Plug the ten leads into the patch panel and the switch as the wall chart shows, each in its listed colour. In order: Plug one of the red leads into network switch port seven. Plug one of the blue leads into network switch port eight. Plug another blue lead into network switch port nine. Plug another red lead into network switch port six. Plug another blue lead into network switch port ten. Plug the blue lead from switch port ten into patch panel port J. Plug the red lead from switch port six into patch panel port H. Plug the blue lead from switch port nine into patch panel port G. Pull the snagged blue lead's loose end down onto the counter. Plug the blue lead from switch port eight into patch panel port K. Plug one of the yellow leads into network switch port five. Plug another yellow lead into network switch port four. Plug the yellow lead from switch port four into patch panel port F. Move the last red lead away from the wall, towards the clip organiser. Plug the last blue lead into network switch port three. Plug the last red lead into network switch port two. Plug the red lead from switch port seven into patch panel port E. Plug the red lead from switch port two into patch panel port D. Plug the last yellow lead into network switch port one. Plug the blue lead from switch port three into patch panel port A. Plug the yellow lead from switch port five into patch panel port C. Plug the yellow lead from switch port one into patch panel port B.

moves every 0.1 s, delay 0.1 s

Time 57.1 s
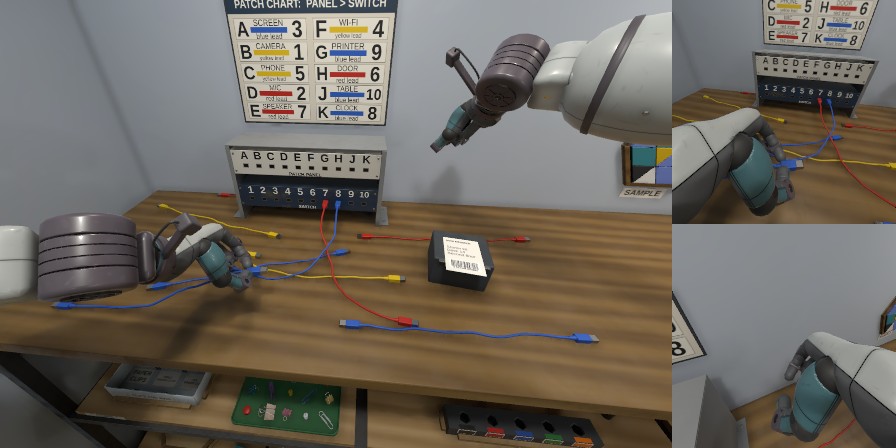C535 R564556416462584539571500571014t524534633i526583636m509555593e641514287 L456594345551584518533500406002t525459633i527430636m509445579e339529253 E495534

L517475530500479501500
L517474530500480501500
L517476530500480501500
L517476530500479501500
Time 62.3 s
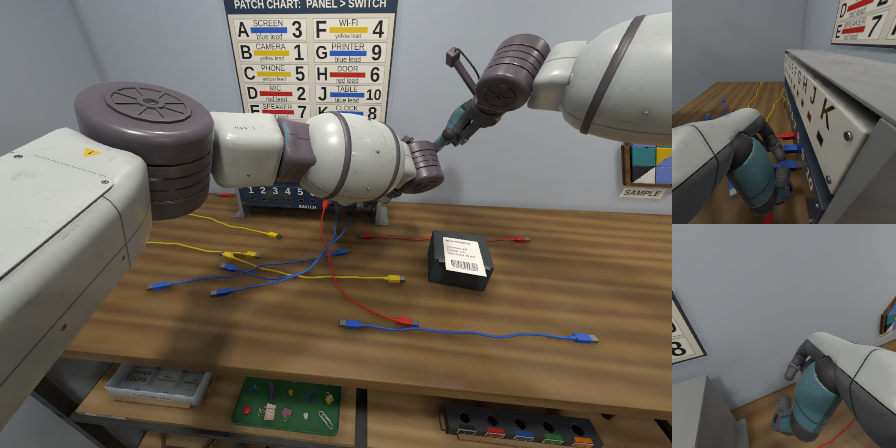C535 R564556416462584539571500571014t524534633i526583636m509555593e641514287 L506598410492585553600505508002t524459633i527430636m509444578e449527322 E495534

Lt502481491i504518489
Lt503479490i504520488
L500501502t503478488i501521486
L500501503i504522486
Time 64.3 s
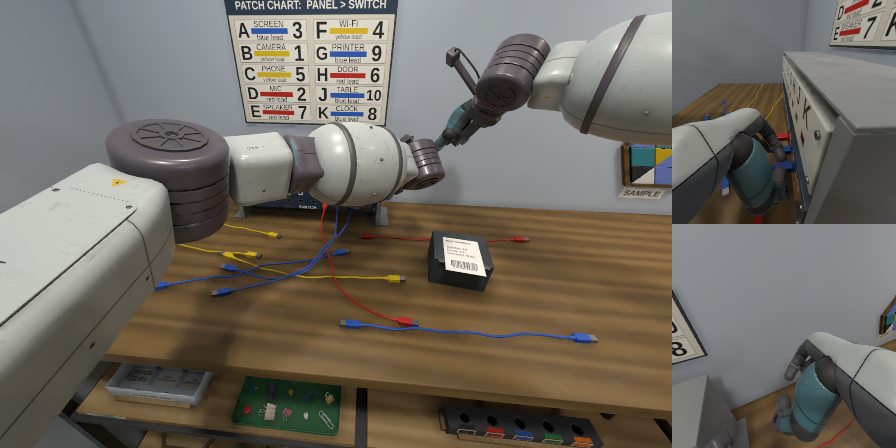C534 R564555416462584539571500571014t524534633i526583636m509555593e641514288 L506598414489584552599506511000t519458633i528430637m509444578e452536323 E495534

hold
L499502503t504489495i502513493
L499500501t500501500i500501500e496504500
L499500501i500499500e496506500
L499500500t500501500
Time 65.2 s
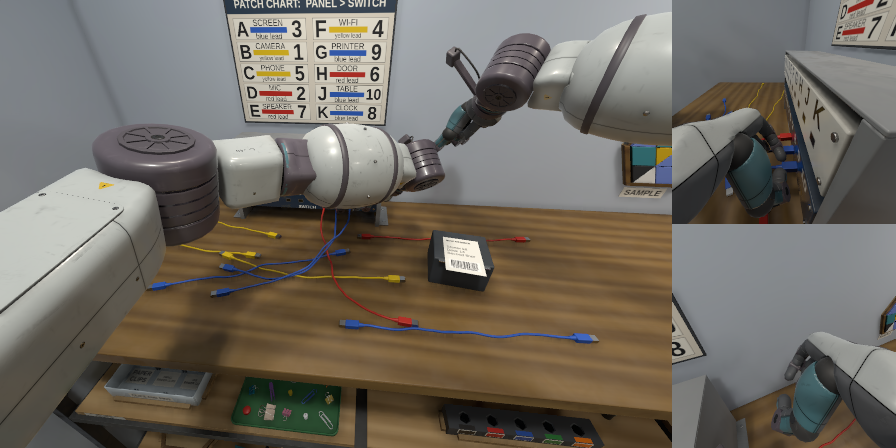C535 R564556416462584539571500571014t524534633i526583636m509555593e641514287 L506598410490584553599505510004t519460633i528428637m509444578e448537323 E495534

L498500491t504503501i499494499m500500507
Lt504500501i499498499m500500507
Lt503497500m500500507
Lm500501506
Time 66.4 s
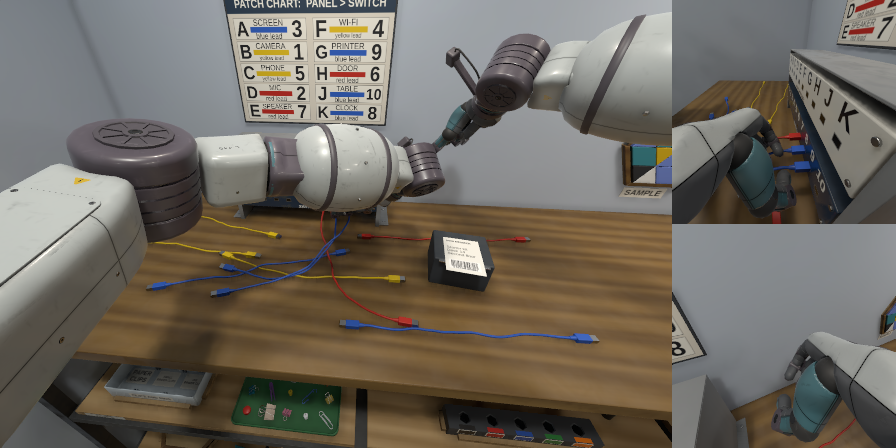C535 R564556416462584539571500571014t524534633i526583636m509555593e641514287 L505597405492584554600504509014t524466633i526418635m509446592e443536322 E495534

L489475473500503500500e474468494
L474471474500508500500m500500501
R498500499 L458473479499513500500
R494504494 L447476486499516500500
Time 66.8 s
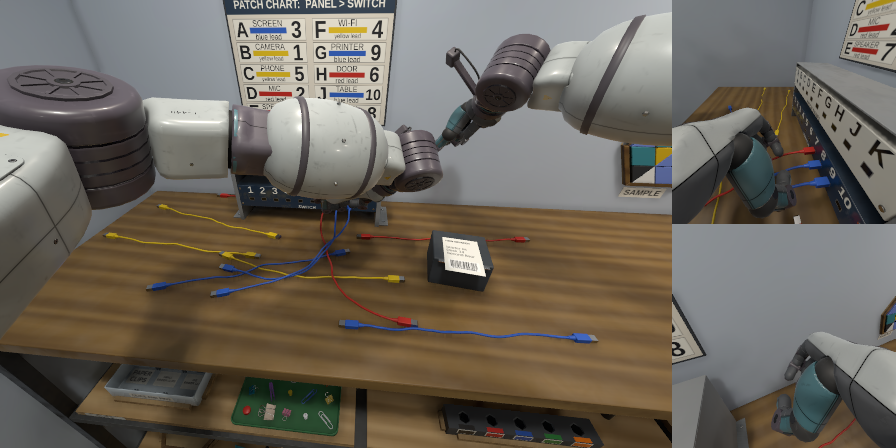C535 R564556416461584539571500571014t524534633i526583636m509555593e641514287 L498587395496583555600504501014t524466633i526418635m509446593e432523320 E495534

R489507486500499500500 L444479491499518499500
R483512477500497500500 L444480496499519499500
R479514470500496500500 L444479501500519499500
R473518466500496500500 L444478507500519500500
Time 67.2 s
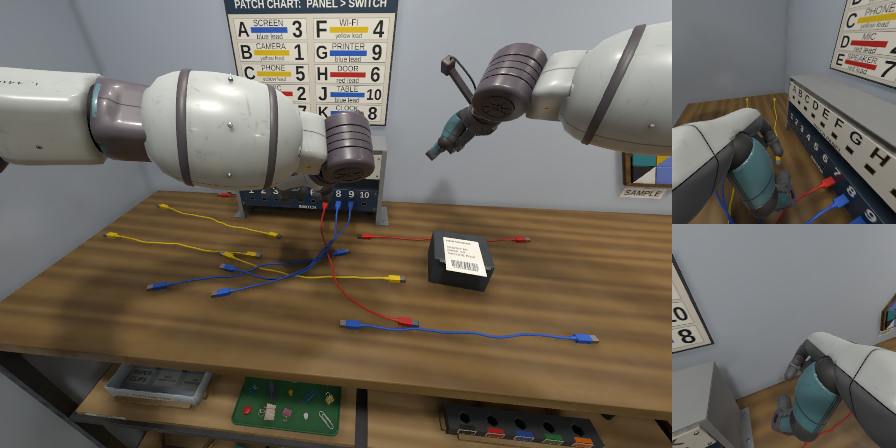C535 R559559409461584538569500573014t524534633i526583636m509555593e642515286 L477579392511584553597503476014t524466633i526418635m509446593e402515310 E495534

R469522466500495500500e503503498 L444479512500519500500e438493459
R466525468499495500500 L445480515500518499500e441496457
R464527472499495500500 L445480516501518499500e446501457
R462529477499494500500 L445480516501519499500e452504458
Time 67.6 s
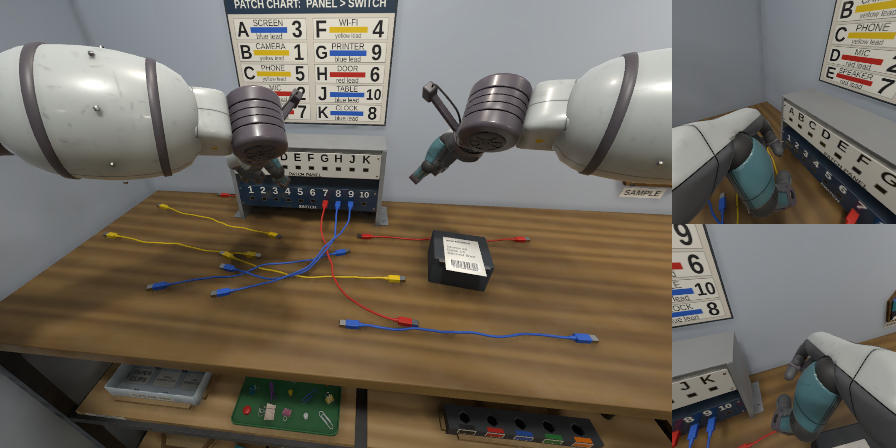C535 R547568395459584536564499576014t524534633i526583636m509555593e644516285 L455571397524584548588502452014t524466633i526418635m509446593e376511294 E495534

R460531484499494500500 L445479517501519499500
R460532494499495500500 L445479517500518499500
R461534504499495501500 L445479518501518499500
R468538513500496501500e476511526 L446480521501519499500
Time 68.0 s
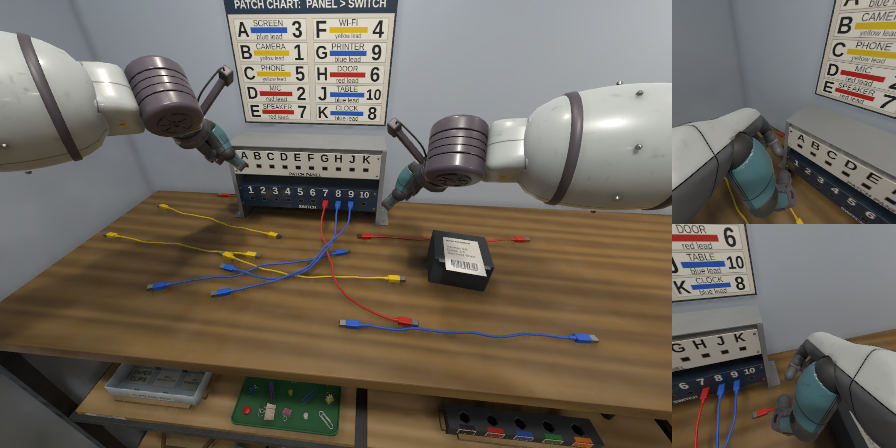C535 R530580390456584532559500581014t524534633i526583636m509555593e638519293 L434563403536585539572501431014t524466633i526418635m509446593e359514278 E495534

R477542516500497500500e479515523 L450482524501519499500
R488543514500498500500e485517517 L463485530501518500500
R498542511e491519511 L477490535501516500500
R502534507e496516506 L491496534500513500500
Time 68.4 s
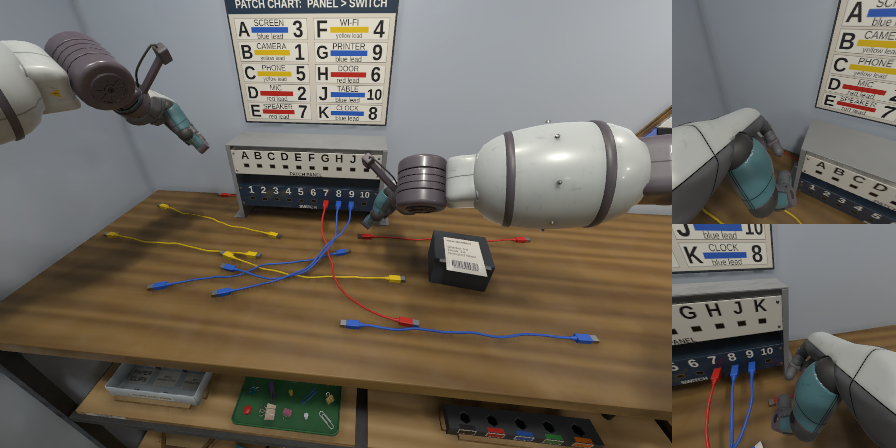C535 R522597395455584530555500583014t524534633i526583636m509555593e630525302 L417556412546584528551501414014t524466633i526418635m509446593e352517271 E495534

R503525503e499514503 L498499527500509499500
R501511501e500507501 L502499516
R501505499e499503501 L500501505
hold
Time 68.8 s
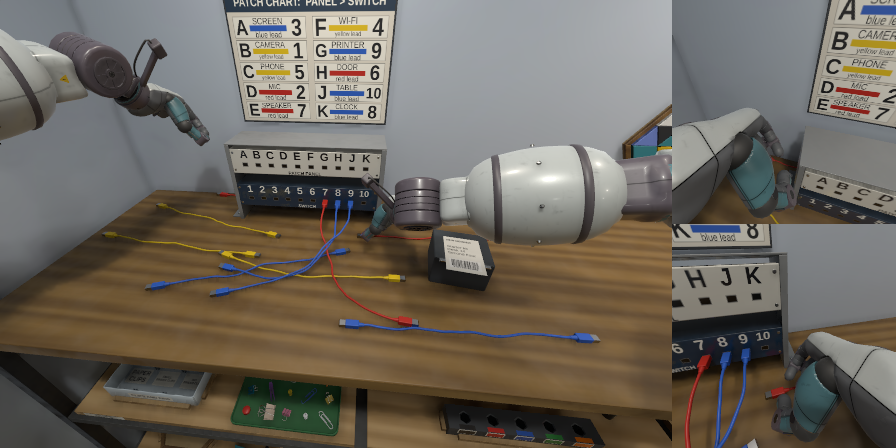C535 R522605396455584530555500583014t524534633i526583636m509555593e628530303 L416555421549584522541499409014t524466633i526418635m509446593e357518277 E495534

hold
R500500500
hold
hold
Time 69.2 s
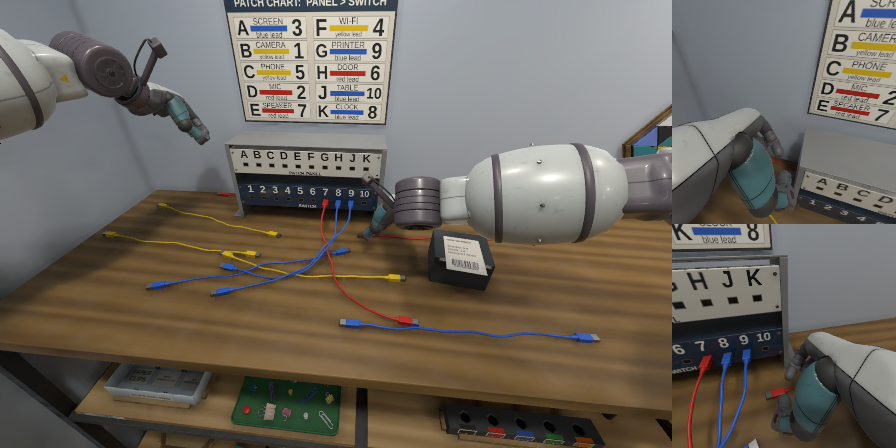C535 R522605397455584530555500583014t524534633i526583636m509555593e628529303 L416555421549584523542500409014t524466633i526418635m509446593e357518277 E495534

hold
R498506505500502500500
R496512510500504500500
R494518513500505500500
R494518512501505500500
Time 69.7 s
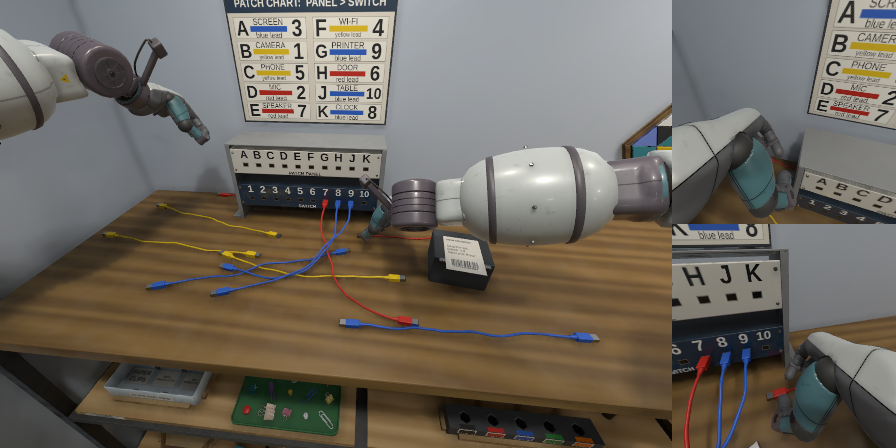C535 R521607399455584531557500582014t524534633i526583636m509555593e626531306 L416555421549584523542500409014t524466633i526418635m509446593e357518278 E495534

R497518508
R499515503500502500500
R501510500
hold
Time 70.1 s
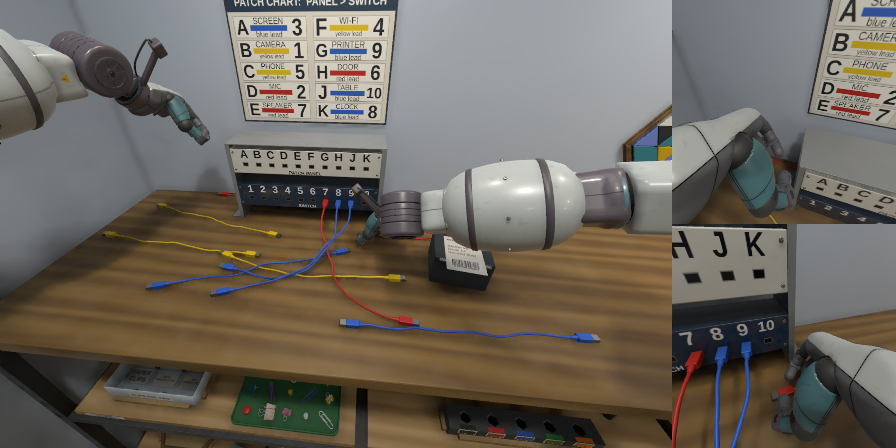C535 R520614402457584533561500579014t524534633i526583636m509555593e622535309 L416555421549584523542500409014t524466633i526418635m509446593e357518277 E495534

hold
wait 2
Rt500503500i501496500
Rt500505500i501495500
Ri501495500
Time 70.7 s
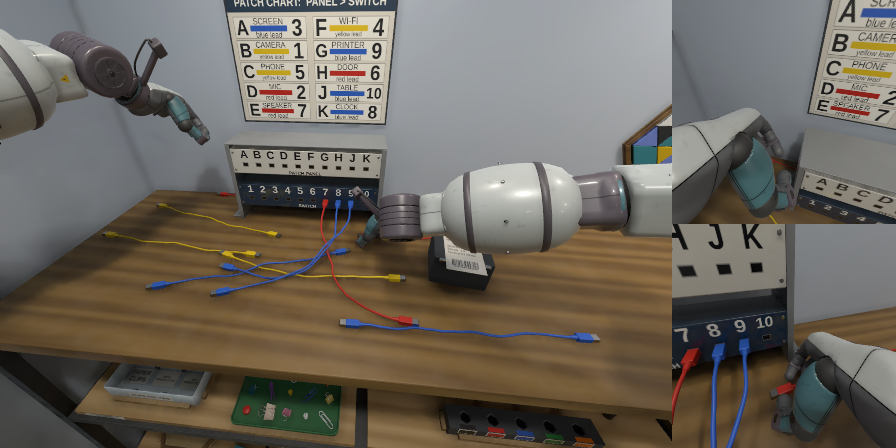C535 R520615402457584533562500579014t524534633i526582635m509555593e622535309 L416555421549584523542500409014t524466633i526418635m509446593e357518278 E495534

Ri500495500
Ri500495500
Ri500495500
Rt500502500i501495500
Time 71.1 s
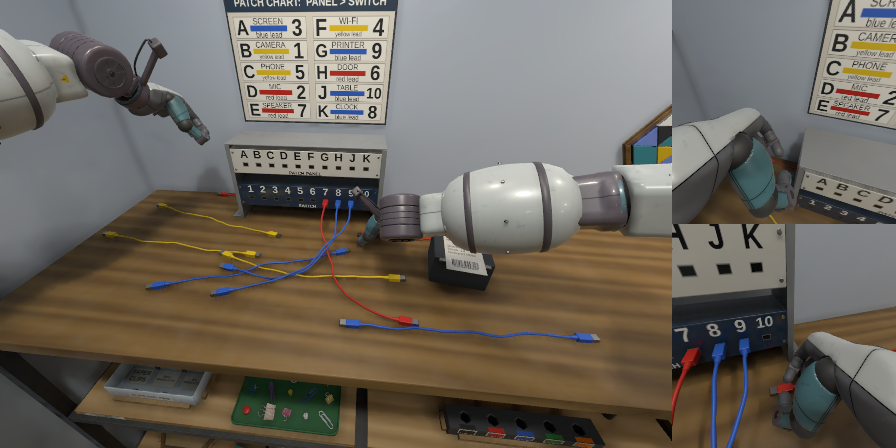C535 R520615402457584533562500579006t525538633i526575636m509555593e622535309 L416555421549584523542500409014t524466633i526418635m509446593e357518278 E495534

Rt499499500i500499499
Rt500503499i501497498m500500498
Rt500506497i501494496m500499496
Rt501509496i502492496
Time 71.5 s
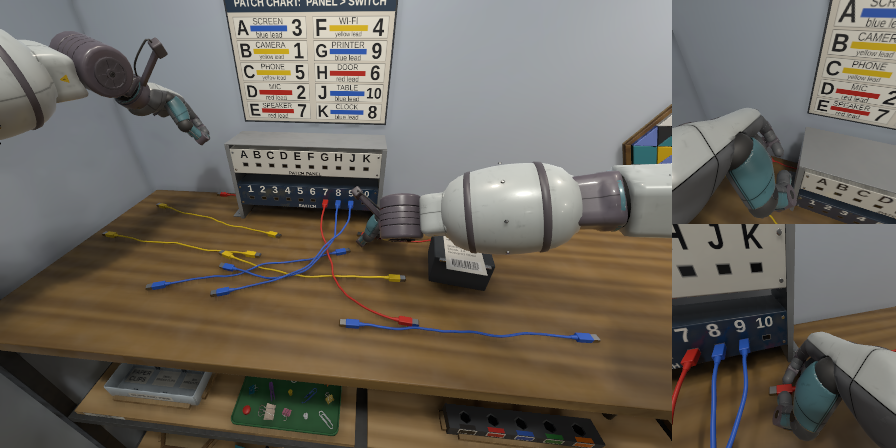C535 R520615402457584533562500579004t524539633i527572635m509555592e622535309 L416555421549584523542500409014t524466633i526418635m509446593e357518278 E495534

Rt501507497i501495497m500500496
Rt500505499i500496499m500500496
Rt500503500i500497500m500500496
R500495500m500500496
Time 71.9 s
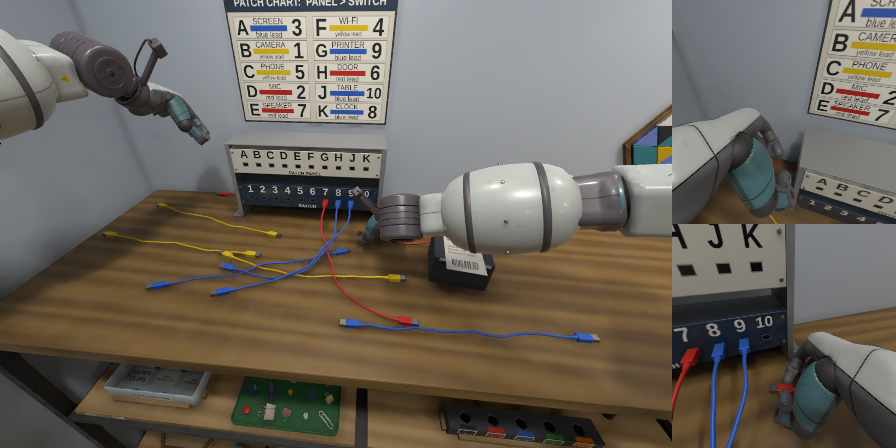C535 R520615402457584533562500579002t525541632i527571634m509554587e622535309 L416555421549584523542500409014t524466633i526418635m509446593e357518278 E495534

R500485500t500503499m500500496e501489498
R499472499t500505498i501495498m500500496e502483497
R499459497e505478494
R499453493m500501497e506477493 Le500500500
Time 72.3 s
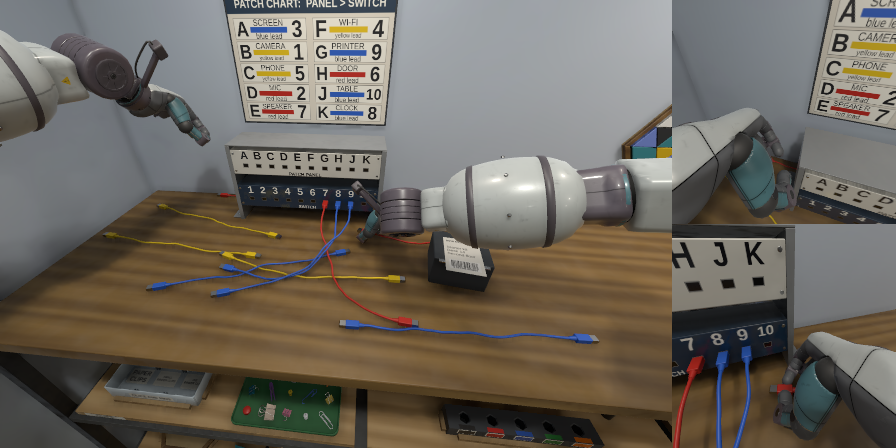C535 R520610402457584534562500579002t525540633i527571635m509554582e622532308 L416555421549584523542500409014t524466633i526418635m509446593e357518277 E495534

R497445491t500506498e505472491 Le500499500
R495445489500502499500t501507498i501494498m500501498e501472494
R492443491500504499500t501508497i501493497m500501499e496472497
R489443494500506500500i501492496e490470500
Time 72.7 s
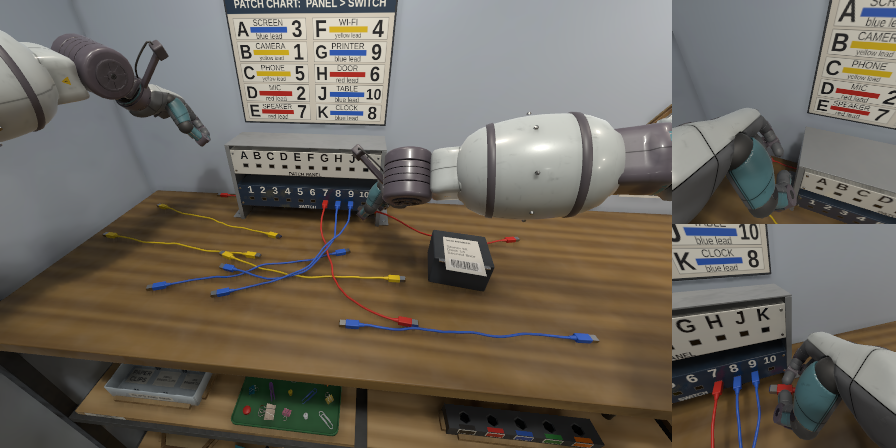C535 R519589398457584534562500578002t525541633i527571636m509555579e624522305 L416556421549584523542500409014t524466633i526418635m509446593e357519278 E495534

R487444496499507500500t501509496i502491495
R487444498499508500500t501510495i502490495
R486444499499509499500
R485444499500509499500e476467504
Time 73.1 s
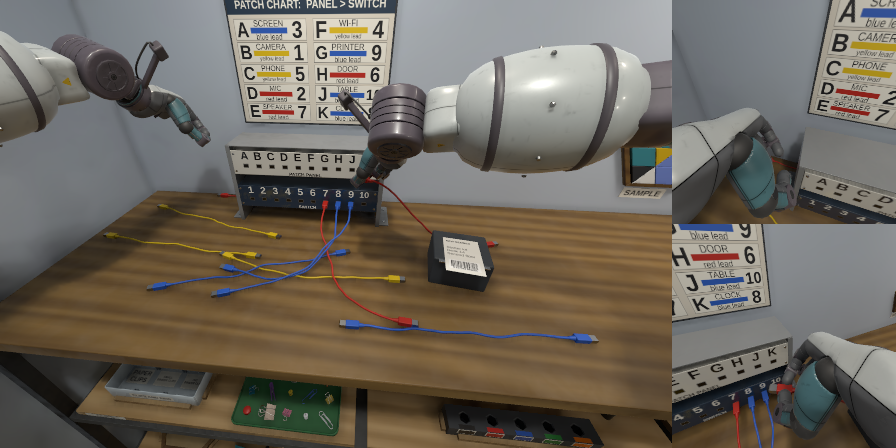C535 R514564397461584538571500571002t525541633i527571636m509556579e618509306 L416556421549584523542500409014t524466633i526418635m509446593e357519278 E495534

R485443499500509499500
R484443499500509499500
R482445497499509500500
R478447494499510500500e465468503
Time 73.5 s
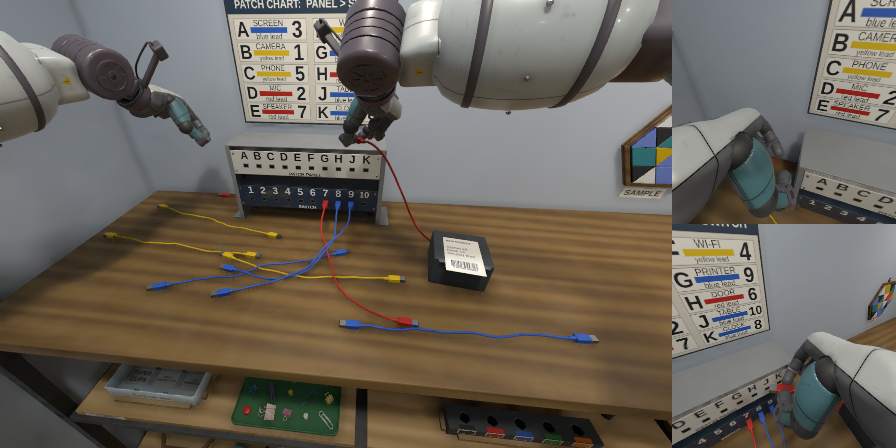C535 R509544396466584542578500563002t525541633i527571636m509556579e610499307 L416556421549584523542500409014t524466633i526418635m509446593e357519278 E495534

R474449490500510499500e462467502
R468453485500510499500e458468502
R464458481500510499500
R460465477500510499500
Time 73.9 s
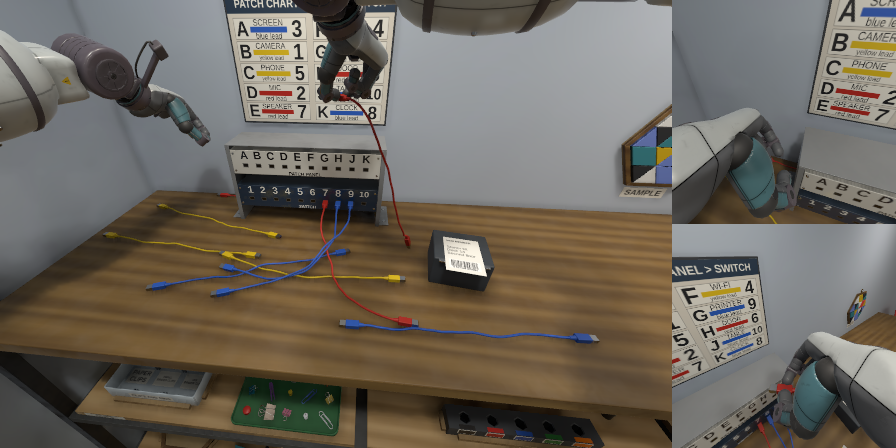C535 R500523392472584546586501552002t525541633i527571636m509556579e596486308 L416556421549584523542500409014t524466633i526418635m509446593e357518278 E495534

R457471474500510499500
R455477472500510500500
R454480471500510500500
R453483470499509500500e445481496
